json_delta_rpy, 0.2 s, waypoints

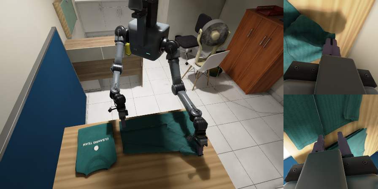R 641 151 878, 38 32 -87, 65 57 50, 36. L 555 726 884, 42 37 -83, 63 54 56, 3. Base. Camera 1042 537 1838, -58 -33 -75, -50 87 1

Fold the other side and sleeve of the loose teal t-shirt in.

{"right": {"position": {"x": -0.2, "y": -0.1, "z": -0.4}, "rotation": {"roll": 0.0, "pitch": 0.0, "yaw": -0.5}}, "left": {"position": {"x": 9.3, "y": 5.1, "z": 0.6}, "rotation": {"roll": 2.4, "pitch": -2.3, "yaw": 0.0}}, "base": {"forward": 0.0, "left": 0.1, "turn_left": 0.0}}
